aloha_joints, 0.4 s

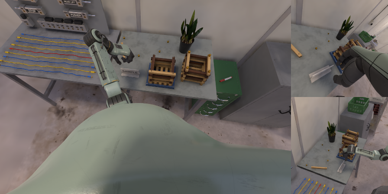R joints -13 35 80 -40 -110 75, 697 12 199, 0 0 -100, 21 -98 0, 36, tips 19 29 148, 31 84 150, 8 84 149, -14 48 80. Torso joints 779. Base. Camera 88 -12 878, 43 -8 -90, -19 -98 0
[-0.221, 0.605, 1.392, -0.696, -1.916, 1.304, 0.31, 0.019, 0.029, 0.148, 0.031, 0.084, 0.150, 0.008, 0.084, 0.149, -0.014, 0.048, 0.080, 0.779, 0.000, 0.000, 0.000]

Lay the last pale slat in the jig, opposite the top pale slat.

[-0.220, 0.606, 1.389, -0.695, -1.914, 1.304, 0.31, 0.019, 0.028, 0.148, 0.030, 0.083, 0.150, 0.008, 0.084, 0.149, -0.014, 0.048, 0.080, 0.779, 0.055, 0.000, 0.000]
